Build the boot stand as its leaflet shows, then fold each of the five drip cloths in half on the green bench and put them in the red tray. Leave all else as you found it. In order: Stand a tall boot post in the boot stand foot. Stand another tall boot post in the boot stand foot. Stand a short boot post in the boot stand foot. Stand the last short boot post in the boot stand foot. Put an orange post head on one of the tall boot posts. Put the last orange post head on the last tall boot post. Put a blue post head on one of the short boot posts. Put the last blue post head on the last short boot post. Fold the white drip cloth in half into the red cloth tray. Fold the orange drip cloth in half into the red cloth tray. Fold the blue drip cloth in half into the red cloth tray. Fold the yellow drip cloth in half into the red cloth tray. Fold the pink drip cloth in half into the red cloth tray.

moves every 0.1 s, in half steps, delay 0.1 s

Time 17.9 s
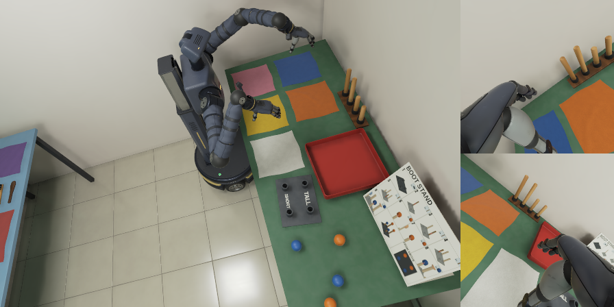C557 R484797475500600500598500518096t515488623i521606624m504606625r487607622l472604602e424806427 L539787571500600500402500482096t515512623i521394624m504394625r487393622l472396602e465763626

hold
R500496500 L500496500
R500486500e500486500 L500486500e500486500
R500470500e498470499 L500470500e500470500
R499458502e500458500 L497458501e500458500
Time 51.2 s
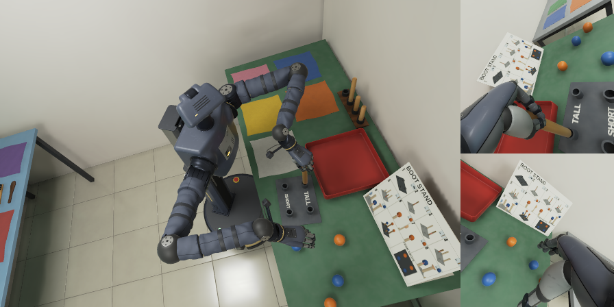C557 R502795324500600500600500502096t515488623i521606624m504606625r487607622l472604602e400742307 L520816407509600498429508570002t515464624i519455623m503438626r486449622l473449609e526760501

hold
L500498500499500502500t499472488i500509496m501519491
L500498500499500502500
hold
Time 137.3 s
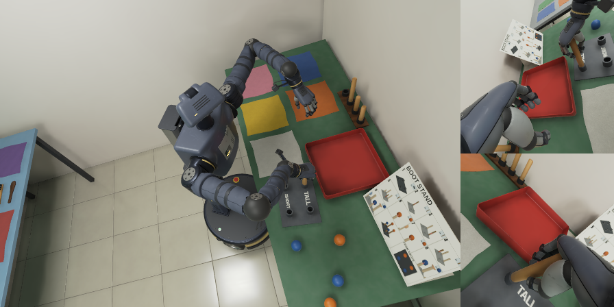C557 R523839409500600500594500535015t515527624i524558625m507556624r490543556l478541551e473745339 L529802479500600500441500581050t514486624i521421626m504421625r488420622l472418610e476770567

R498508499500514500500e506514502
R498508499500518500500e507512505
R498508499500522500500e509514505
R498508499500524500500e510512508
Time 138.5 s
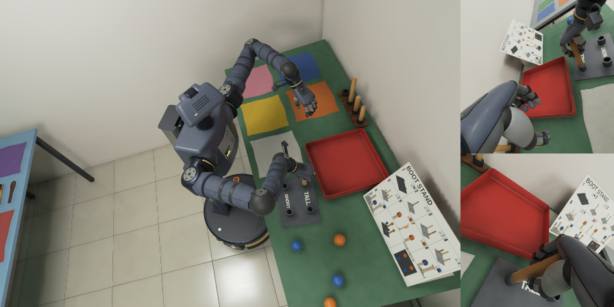C557 R523839409500600500600499492015t513527624i524558625m507556624r490543556l478541551e478748344 L529802479500600500441500581050t514486624i521421626m504421625r488420622l472418610e476770567

R498508499502526501500t505522494m499490496e511536500
R499508497500526500500e511534504
R498508499500524500500e512534509
R497508501500524500500e510540502
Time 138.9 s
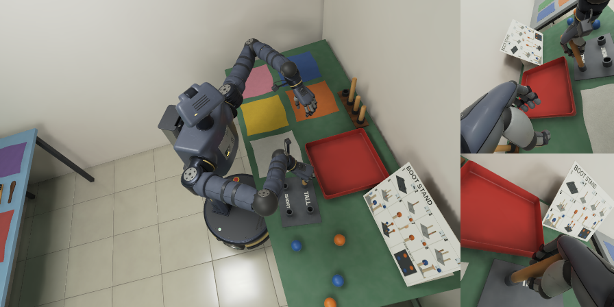C557 R523839408501600500597499474015t514526625i524558625m507556625r490543556l478541551e480753345 L529802479500600500441500581050t514486624i521421626m504421625r488420622l472418610e476770567

R498508499502524501500
R498508499502524501500
R498508499500524500500t506523493
R498508499500524500500
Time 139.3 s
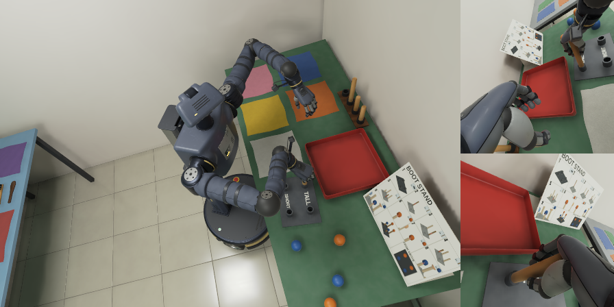C557 R522839408501600500592500460015t514526625i524558625m507555625r490543556l478541551e482758347 L529802479500600500441500581050t514486624i521421626m504421625r488420622l472418610e476769567

R500508500500524500500
R500508500502524501500
R498508499502524501500
R498508499500526500500e510508523
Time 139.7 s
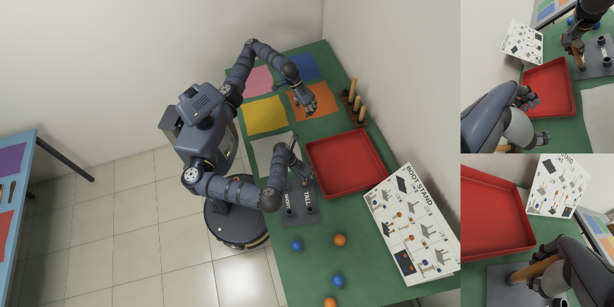C557 R522839408500600500582500443015t514526625i524558625m507555625r490543556l478541551e484760350 L529802479500600500441500581050t514486624i521421626m504421625r488420622l472418610e476769567

R499508502500526500500e510506523
R499508502500524500500
R500508500500524500500
R498508499502524501500
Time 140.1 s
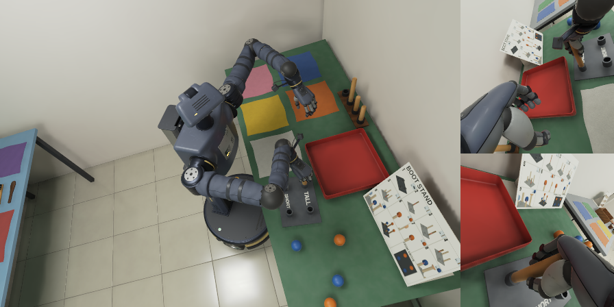C557 R522839408500600499571500429015t515526625i524558625m507555625r490543556l478541551e485761354 L529802479500600500441500581050t514486624i521421626m504421625r488420622l472418610e476770567

R498508499502522501500
R500508500500520500500
R500508500500518500500
R500508500500514500500
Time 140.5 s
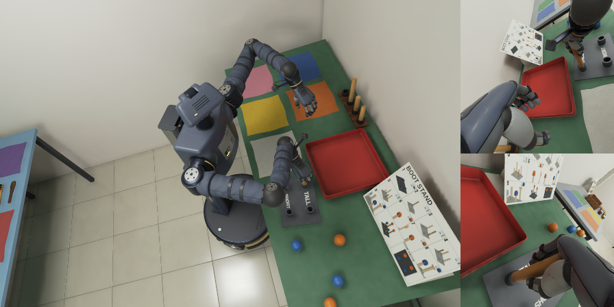C557 R522839408500600500560500420015t515526625i524558625m507555625r490543556l478541551e487763356 L529802479500600500441500581050t514486624i521421626m504421625r488420622l472418610e476770567

R500508500501510498500
R500508500501508498500
hold
hold
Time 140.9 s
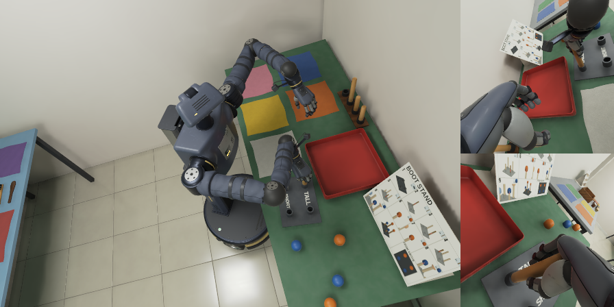C557 R521839408500600500552500415015t515526625i524558625m507555625r490543556l478541551e487764358 L529802479500600500441500581050t514486624i521421626m504421625r488420622l472418610e476770567

R500504500
R500502500
R500498500
R500496500
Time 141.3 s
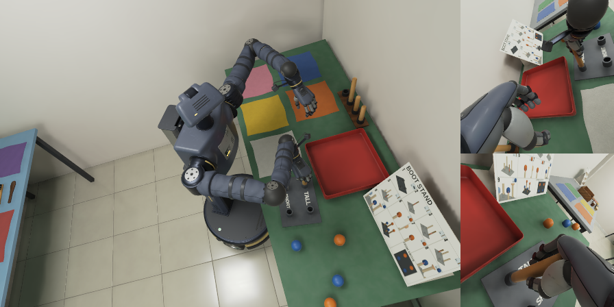C557 R521839408500600500551500414015t515526625i524558625m507555625r490543556l478541551e487764358 L529802479500600500441500581050t514486624i521421626m504421625r488420622l472418610e476770567

R502494501
R502492501
hold
R500496500
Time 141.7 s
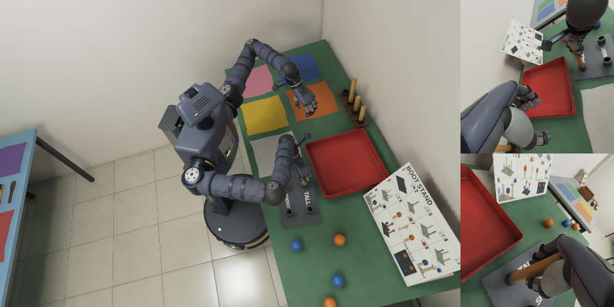C557 R521838408500600500551500414015t516526625i524558625m507555625r490543556l478541551e487764358 L529802479500600500441500581050t514486624i521421626m504421625r488420622l472418610e476770567

Rt502523493m499491494
hold
hold
hold
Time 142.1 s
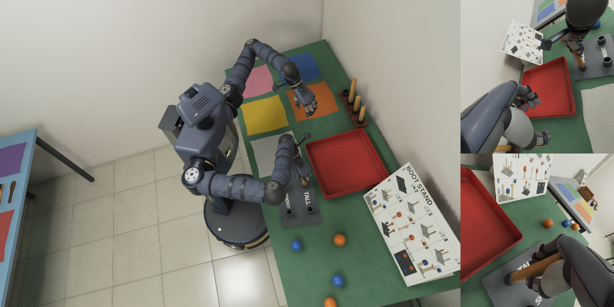C557 R521837408500600500551500414015t516526625i524558625m506555624r490543556l478541551e487764358 L529802479500600500441500581050t514486624i521421626m504421625r488420622l472418610e476770567

hold
R501504498
R501508498
R500510500
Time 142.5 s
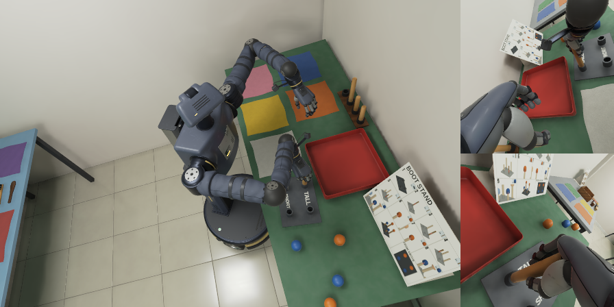C557 R521838408500600500551500414015t515526625i524558625m506555624r490543556l478541551e487764358 L529802479500600500441500581050t514486624i521421626m504421625r488420622l472418610e476770567

R500510500
hold
hold
R500500500
hold
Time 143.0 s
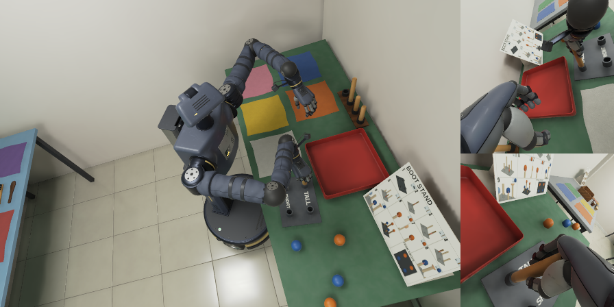C557 R521839408500600500551500414015t515526625i524558625m506555624r490543556l478541551e487765358 L529802479500600500441500581050t514486624i521421626m504421625r488420622l472418610e476770567

hold
hold
R500500500500500500500
hold
hold
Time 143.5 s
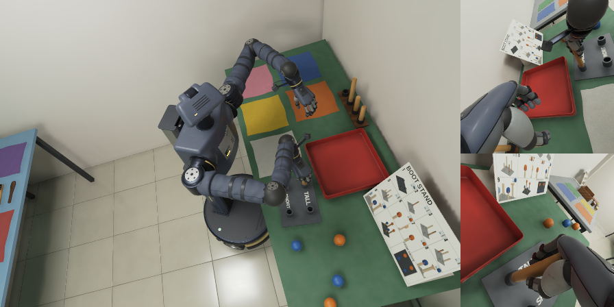C557 R521839408500600500551500414015t515526625i524558625m506555624r490543556l478541551e487764358 L529802479500600500441500581050t514486624i521421626m504421625r488420622l472418610e476770567

Rt501523494m499491496
Rt501516496i499493498m499494497
Rt500505499i500498499m500498499
Rt500499500i500501500m501501500
Rt500498500i500502500m501503500
